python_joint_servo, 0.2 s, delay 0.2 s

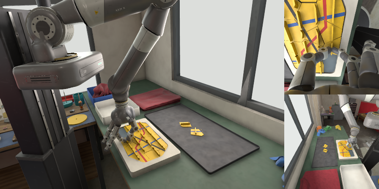R joints -14 72 17 142 39 -42 152, 220 134 49, 0 0 -100, -82 -57 0, 0, tips 0 -11 175, 30 107 171, 0 10 177, -30 107 171. Torso joints 991. Base. Camera 470 -570 560, -20 91 -36, 98 18 -8
arm.servo_j([-0.242, 1.252, 0.299, 2.484, 0.682, -0.739, 2.660])
arm.gripper.move(0.000)
arm.move_thumb(0.000, -0.011, 0.175)
arm.move_index(0.030, 0.107, 0.171)
arm.move_middle(0.000, 0.010, 0.177)
arm.move_ring(-0.030, 0.107, 0.171)
torso.move(0.991)
base.move(0.000, 0.000, 0.000)

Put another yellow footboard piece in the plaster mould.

arm.servo_j([-0.242, 1.246, 0.301, 2.488, 0.684, -0.738, 2.659])
arm.move_thumb(0.000, -0.013, 0.175)
arm.move_index(0.030, 0.108, 0.171)
arm.move_middle(0.000, 0.011, 0.177)
